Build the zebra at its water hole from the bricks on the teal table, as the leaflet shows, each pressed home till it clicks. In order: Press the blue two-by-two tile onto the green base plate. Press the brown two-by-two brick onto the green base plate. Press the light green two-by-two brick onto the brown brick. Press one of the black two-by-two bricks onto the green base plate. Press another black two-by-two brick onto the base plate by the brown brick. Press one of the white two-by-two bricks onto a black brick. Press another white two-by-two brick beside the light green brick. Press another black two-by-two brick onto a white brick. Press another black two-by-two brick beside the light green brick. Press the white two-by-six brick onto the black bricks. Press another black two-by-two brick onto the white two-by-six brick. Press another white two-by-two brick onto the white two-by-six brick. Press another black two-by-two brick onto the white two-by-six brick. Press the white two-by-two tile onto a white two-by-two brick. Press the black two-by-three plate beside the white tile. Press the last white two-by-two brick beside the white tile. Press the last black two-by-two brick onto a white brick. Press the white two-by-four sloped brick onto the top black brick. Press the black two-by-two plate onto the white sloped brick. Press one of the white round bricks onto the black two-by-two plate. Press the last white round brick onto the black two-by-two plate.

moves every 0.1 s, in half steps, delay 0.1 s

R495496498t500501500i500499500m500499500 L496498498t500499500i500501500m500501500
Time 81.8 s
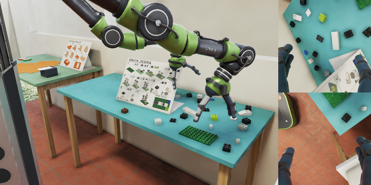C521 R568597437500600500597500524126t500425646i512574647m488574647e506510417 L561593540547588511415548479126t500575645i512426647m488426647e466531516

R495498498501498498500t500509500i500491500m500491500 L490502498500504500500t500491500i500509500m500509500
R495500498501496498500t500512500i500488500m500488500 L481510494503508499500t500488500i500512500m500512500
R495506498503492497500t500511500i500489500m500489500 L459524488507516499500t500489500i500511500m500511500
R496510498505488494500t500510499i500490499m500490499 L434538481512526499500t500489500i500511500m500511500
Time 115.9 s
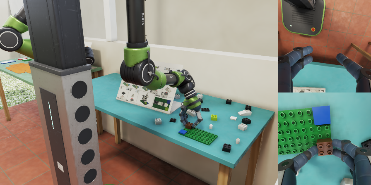C521 R561640501497600503425495566028t500478644i512524646m488523647e497555449 L418613543500600500422500562049t500534645i512467646m488467646e359528497

R499476498t500497500i500504500m500504500
R499462498t500490501i500508500m500508500
R504454502
R519450512500492500500
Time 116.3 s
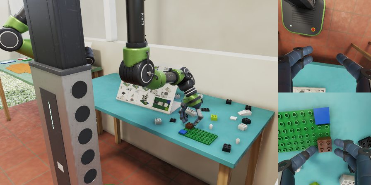C521 R561637501497600503425496566037t500474644i512528646m488528647e496555448 L418613543499600500422500562049t500534645i512467646m488467646e359528497

R540456527499486498500t500497501
R567468543499476498500t500498500m500501500
R588484554496470498500t500499500
R600494562498466497500
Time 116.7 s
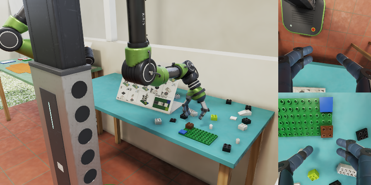C521 R568629506497600503419496559049t500466645i512532646m488532647e499555450 L418613543500600500422500562049t500534645i512467646m488467646e359528497

R604500565498464497500
R604502565498462497500
R600504562500464496500
R590508557500468496500
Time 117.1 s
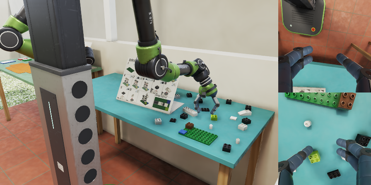C521 R586629517498600500409498540049t500466645i512533646m488533647e510554462 L418613543499600500422500562049t500534645i512467646m488467646e359528497

R577514548501474497500
R552520534501480497500
R531522519501488497500
R511518507
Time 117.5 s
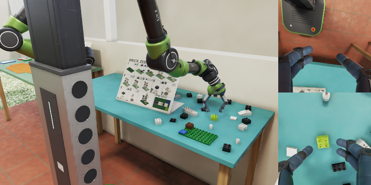C521 R598632525499600500403499526049t500466645i512533646m488533647e522550472 L418613543499600500422500562049t500534645i512467646m488467646e359528497

R503508501
R499500498502498499500
hold
hold
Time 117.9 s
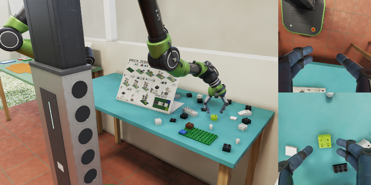C521 R599633525500600500403500524049t500466645i512533646m488533647e523549474 L418613543499600500422500562049t500534645i512467646m488467646e359528497

hold
R499514498t500505500i500495500m500495500
R501528497
R501540497m500495500
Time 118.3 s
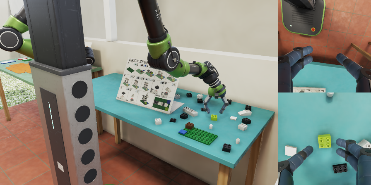C521 R599635525500600500403500524045t500468645i512531646m488531647e523549474 L418613543499600500422500562049t500534645i512467646m488467646e359528497

R499542498t500505500i500495500m500495500
R499530498t500505500i500496500m500495500
R499516498i500496500m500495500
Rt500504500i500496500m500495500
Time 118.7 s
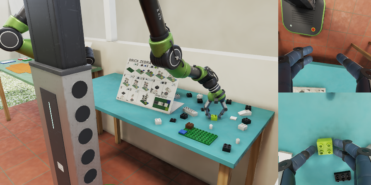C521 R600641525500600500403500524034t500474645i512525646m488525647e526548476 L418613543499600500422500562049t500534645i512467646m488467646e359528497

Rt500504500i500496500m500495500
Rt500504500i500496500m500495500
Rt500501500i500499500m500499500
Rt500512496i500491498m500490497
Rt500524489i500482493m500481492
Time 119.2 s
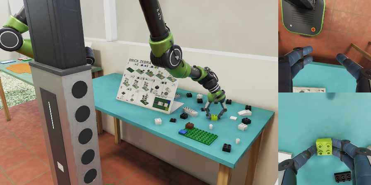C521 R599641525500600500403500524029t500476646i512523647m488522647e526547476 L418613543499600500422500562049t500534645i512467646m488467646e359528497

Rt500532484i500476490m500475489
Rt500530485i500476490m500475489
R500492500i500475490m500474489
R500482500
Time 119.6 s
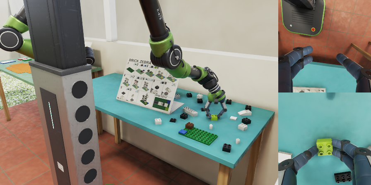C521 R599641525500600500403500524025t500479644i512522646m488521646e526547476 L418613543499600500422500562049t500534645i512467646m488467646e359528497

R493466497500504500500
R484448489500510500500
R461438475501518502500
R435440456499526503500
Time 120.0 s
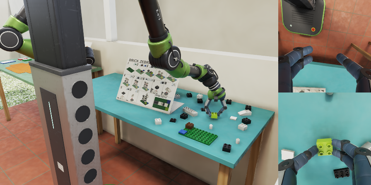C521 R599637525500600500403500526025t500479644i512522646m488521646e524549474 L418613543499600500422500562049t500534645i512467646m488467646e359528497

R410450443500532504500
R398462434500536504500
R391472431502538503500
R390478430502538503500
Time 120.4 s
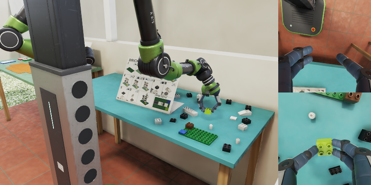C521 R586628517499600501409498542025t500479644i512522646m488521646e511553463 L418613543499600500422500562049t500534645i512467646m488467646e359528497

R394486432500536504500
R401494437500532504500
R423504449500526504500
R448516466501518502500
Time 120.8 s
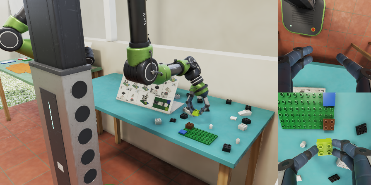C521 R570625507498600502419497558025t500479644i512522646m488521646e499555451 L418613543499600500422500562049t500534645i512467646m488467646e359528497

R474518481501510502500
R489514493
hold
hold
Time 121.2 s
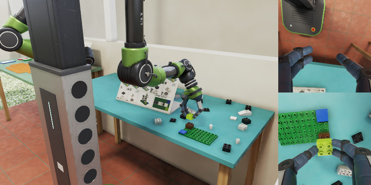C521 R561627501497600503425496566025t500479644i512522646m488521646e495555446 L418613543500600500422500562049t500534645i512467646m488467646e359528497

R500500500498500501500
hold
hold
R499516498500496500500
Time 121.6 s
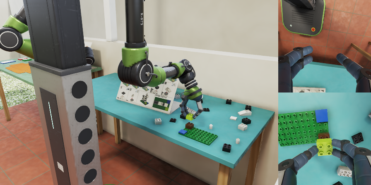C521 R561627501497600503425496567025t500479644i512522646m488521646e495555446 L418613543499600500422500562049t500534645i512467646m488467646e359528497

R497530499500494500500
R497538499500494500500
R500532500
R500524500t500528487i500474489
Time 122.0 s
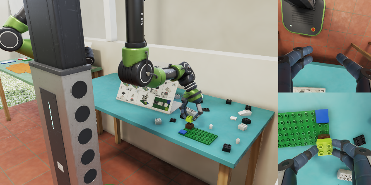C521 R561630501496600503424496565025t500479644i512522646m488521646e495555447 L418613543499600500422500562049t500534645i512467646m488467646e359528497

R500518500
R500514500
R500512500
R500514500
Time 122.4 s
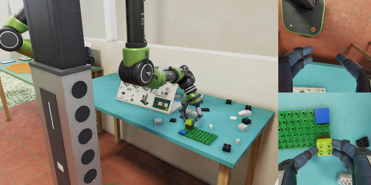C521 R561635501497600503423496564025t500479644i512522646m488521646e496555447 L418613543500600500422500562049t500534645i512467646m488467646e359528497

R500518500
R500520500
R500518500
R500520500t500529486i500476491
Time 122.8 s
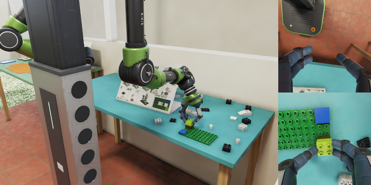C521 R561636501497600503423496564025t500479644i512521646m488521646e496555448 L417613543500600500422500562049t500534645i512467646m488467646e359528497

R500518500
R500510500
R500502500
R500500500
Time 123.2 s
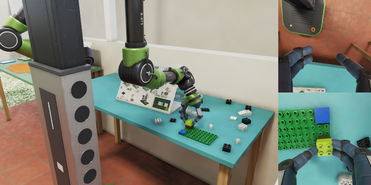C521 R561636501497600503423496564025t500479644i512521646m488521646e496555448 L417613543500600500422500562049t500534645i512467646m488467646e359528497

hold
hold
hold
R500500500t500523490i500481493m500481493
Rt500508497i500493498m500493498
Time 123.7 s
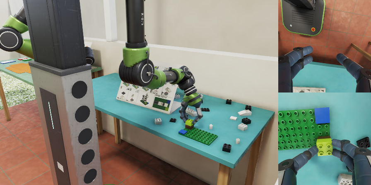C521 R561635501496600503423496564026t500478644i512522646m488522646e496555447 L418613543500600500422500562049t500534645i512467646m488467646e359528497

Rt500499500i500501500m500501500
R500498500t500498500i500502500m500502500
R499488498t500497500i500503500m500503500
R499476498t500497500i500504500m500504500
R500462500t500490501i500509500m500510500
R502454496t500491501m500508500
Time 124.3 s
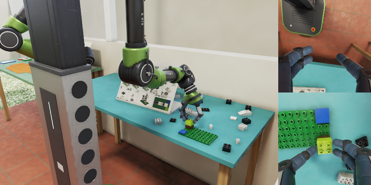C521 R561633501496600503423496564034t500475644i512526646m488525647e496555447 L418613543499600500422500562049t500534645i512467646m488467646e359528497

R512452478500498500500m500506500
R527458457500494500500
R544474430499492498500
R555488411499490498500
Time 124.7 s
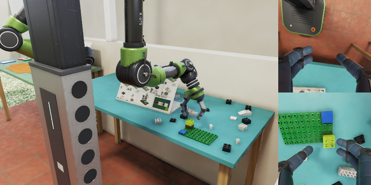C521 R563625497496600503422495563049t500467645i512533646m488533647e494555445 L418613543500600500422500562049t500534645i512467646m488467646e359528497

R562500400498488497500
R565504396498488497500
R566508395497486495500
R566510395497486495500
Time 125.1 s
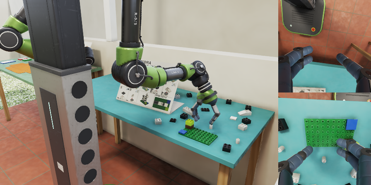C521 R574625480497600502418496557049t500466645i512533646m488533647e489555444 L418613543500600500422500562049t500534645i512467646m488467646e359528496

R566514395497486495500
R565516396497488495500
R558524407498490497500
R548530423498492497500
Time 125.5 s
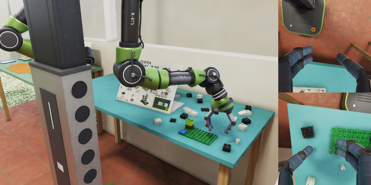C521 R585627463499600501414498551049t500466645i512533646m488533647e489555447 L418613543500600500422500562049t500534645i512467646m488467646e359528497

R534534448498494497500
R517532471
R507520489499498498500
R502510496
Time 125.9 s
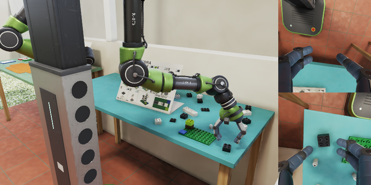C521 R590633454500600500412500548049t500466645i512533646m488533647e493555449 L418613543499600500422500562049t500534645i512467646m488467646e359528497

hold
hold
hold
R500512500t500503500i500496500m500496500
R500528500t500504500i500495500m500495500
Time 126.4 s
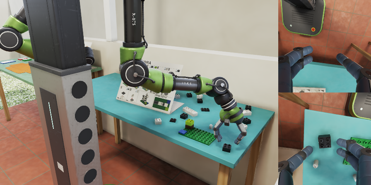C521 R591633454500600500412500548049t500467645i512533646m488533647e493555449 L418613543499600500422500562049t500534645i512467646m488467646e359528497

R502540499t500504500m500495500
R500544500t500504500i500495500m500495500
R500532500t500504500i500495500m500495500
Rt500504500i500495500m500495500
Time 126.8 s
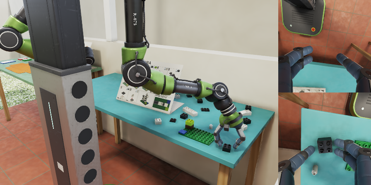C521 R591639454500600500412500548040t500471645i512528646m488528647e495555450 L418613543500600500422500562049t500534645i512467646m488467646e359528497

Rt500504500i500495500m500495500
Rt500504500i500495500m500495500
Rt500504500i500495500m500495500
Rt500499500i500495500m500495500
Rt500511496i500492497m500491497
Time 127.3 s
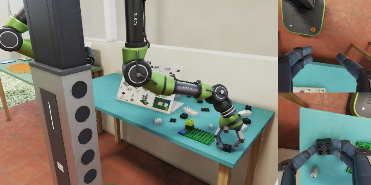C521 R591641454500600500412500548029t500475645i512522647m488521647e496555450 L418613543499600500422500562049t500534645i512467646m488467646e359528497

Rt500523491i500484494m500483494
Rt500533484i500477490m500477489
Rt500531485
R500494500i500476490m500475489
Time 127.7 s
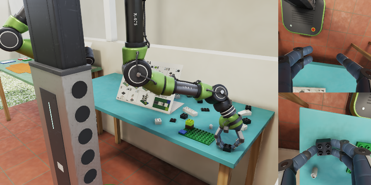C521 R591641454500600500412500548025t500477644i512520646m488520647e496555450 L418613543499600500422500562049t500534645i512467646m488467646e359528497

R500484500t500529486
R495468508500502500500
R485454521501508502500
R470448547502516503500
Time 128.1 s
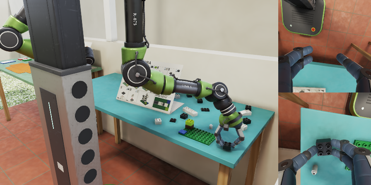C521 R590638454500600500412500548025t500478644i512520646m488520646e495555450 L418613543499600500422500562049t500534645i512467646m488467646e359528497

R452454575502524503500
R440468592503526505500
R439480595503526505500
R448494580503522505500
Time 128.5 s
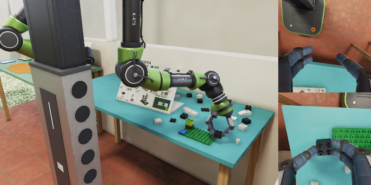C521 R583631467498600502419498559025t500478644i512520646m488520646e491555448 L418613543499600500422500562049t500534645i512467646m488467646e359528497

R466508555502516503500
R480516529
R491512513
R498506504501502502500
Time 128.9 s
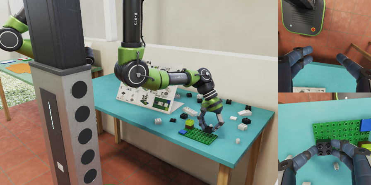C521 R577632476497600503425496566025t500478644i512520646m488520646e491555446 L418613543499600500422500562049t500534645i512467646m488467646e359528497

hold
R500500500
hold
R500502500
R498516501500498500500
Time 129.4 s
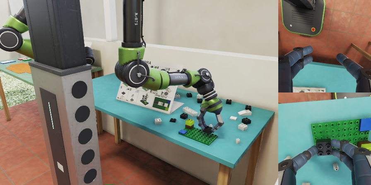C521 R577632476497600503425495566025t500478644i512520646m488520646e492555447 L418613543499600500422500562049t500534645i512467646m488467646e359528497

R495530503500496500500
R494534501
R498530501
R500522500502498499500
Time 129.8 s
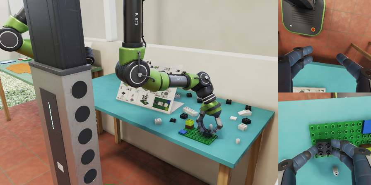C521 R576637477496600503424495565025t500478644i512520646m488520646e492555447 L418613543499600500422500562049t500534645i512467646m488467646e359528497

R500518500
R500514500
R499514498t500529488
R499514498
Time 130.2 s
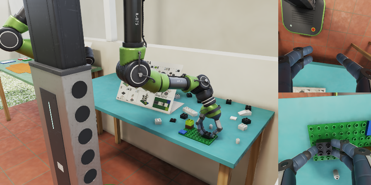C521 R576639477497600504424495565025t500478644i512520646m488520646e493555447 L418613543500600500422500562049t500534645i512467646m488467646e359528497

R499518498
R500518500
R500520500
Rt500529486
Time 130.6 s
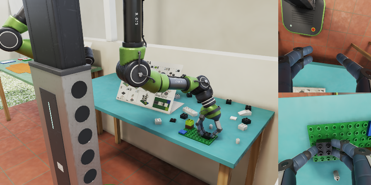C521 R576640477497600504424496565025t500478644i512520646m488520646e493555447 L417613543500600500422500562049t500534645i512467646m488467646e359528497

hold
R499510498
R499502498
R497500499
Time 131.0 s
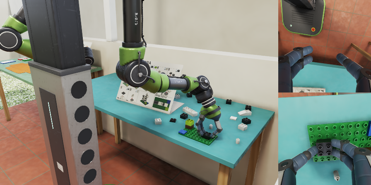C521 R576640477497600504424496565025t500479643i512521646m488520646e493555447 L417613543500600500422500562049t500534645i512467646m488467646e359528497

hold
hold
hold
Rt500522491i500481493m500481493
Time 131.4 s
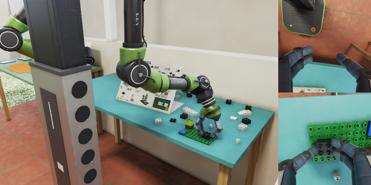C521 R576640477497600504424495565025t500478643i512521646m488520646e493555447 L418613543499600500422500562049t500534645i512467646m488467646e359529497

R500500500t500508497i500493498m500493498
Rt500499500i500501500m500501500
R500498500t500498500i500502500m500502500
R500488500t500497500i500503500m500503500
R500476500t500497500i500504500m500504500
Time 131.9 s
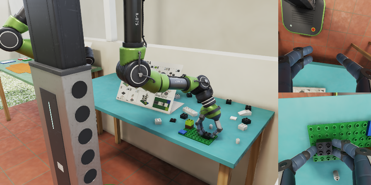C521 R576640477497600504424495565030t500476644i512523646m488522647e493555447 L418613543499600500422500562049t500534645i512467646m488467646e359528497

R500462500t500490501i500510500m500511500
R502454503t500492501m500509500
R511452521498498501500t500494501i500506500
R523456547497494499500t500498501
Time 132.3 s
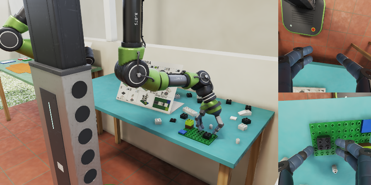C521 R576634477497600504424495565047t500467645i512532646m488531647e491555446 L418613543499600500422500562049t500534645i512467646m488467646e359528497

R537470578499490498500
R548484600499488498500
R554494613499486498500
R557498618499486498500
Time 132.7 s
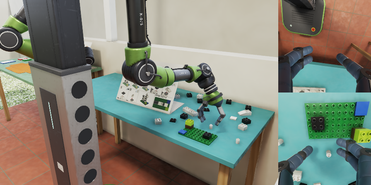C521 R581629488498600502421497561049t500466645i512532646m488533647e498555450 L418613543500600500422500562049t500534645i512467646m488467646e359528497

R554500617499484498500
R554500617499484498500
R554502617499484498500
R553502615499486498500
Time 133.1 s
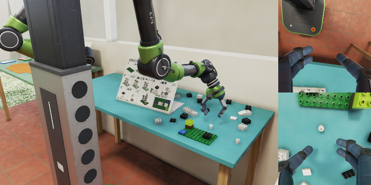C521 R592629510498600501415498553049t500466645i512532646m488533647e513553462 L418613543499600500422500562049t500534645i512467646m488467646e359528497

R548508607499486498500
R541514592501488497500
R529520565
R519522538502494499500
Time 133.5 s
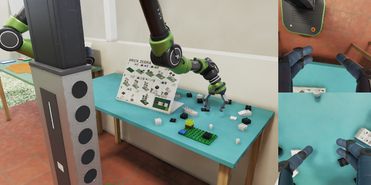C521 R600631528499600499411500546049t500466645i512532646m488533647e526547478 L418613544499600500422500562049t500534645i512467646m488467646e359528497

R508516516
hold
hold
hold
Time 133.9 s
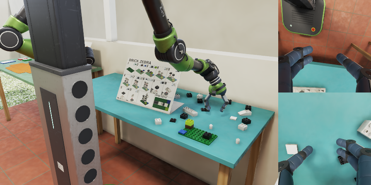C521 R602634532499600500410500544049t500466645i512532646m488533647e531543483 L418613543499600500422500562049t500534645i512467646m488467646e359528497

R499500498
hold
B503499500
B511494500
B522488500
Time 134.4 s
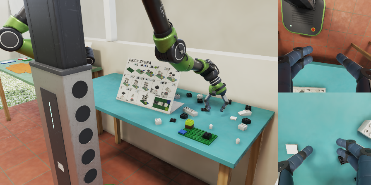C521 R602633532500600500410500544049t500466645i512532646m488533647e531543483 L418613544500600500422500562049t500534645i512467646m488467646e359528497

B534483500
B544478500
B552474500
B556472500
